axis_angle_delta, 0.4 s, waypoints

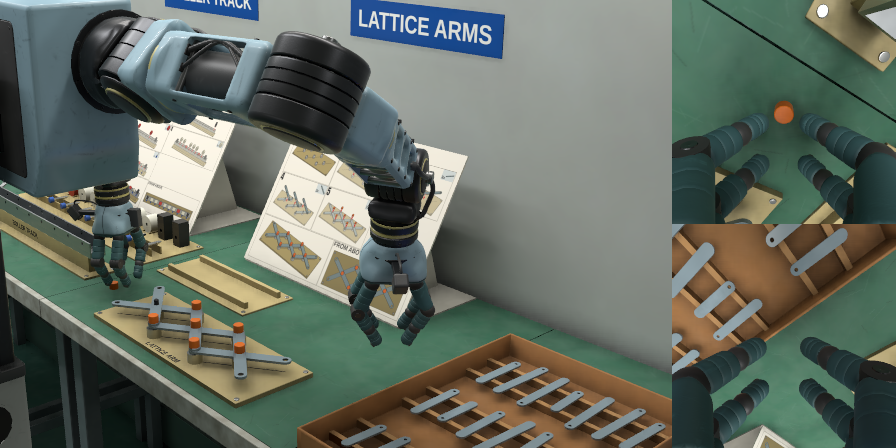R 326 -366 132, 9 11 -99, -79 62 0, 24, tips 18 -20 131, 19 20 131, -19 20 131, -19 -20 131. L 285 258 30, 3 -6 -100, 87 50 0, 22, tips 19 19 131, 19 -19 131, -19 -20 132, -19 19 131. Base. Camera -491 -1167 662, 63 70 -32, 74 -67 1

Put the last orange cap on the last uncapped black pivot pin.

right position: 0.0 0.0 -0.1; gripper: 2.4; thumb: 0.0 0.1 0.0; index: 0.0 0.0 0.0; middle: 0.0 -0.1 0.0; ring: 0.0 0.0 0.0
left position: -0.1 -0.1 -1.4; rotation: -0.70 -0.57 0.43 0.1; gripper: 2.2; thumb: 0.0 0.1 0.0; index: 0.0 0.0 0.0; middle: 0.0 0.0 0.0; ring: 0.0 0.0 0.0
base: 0.0 0.0 0.0
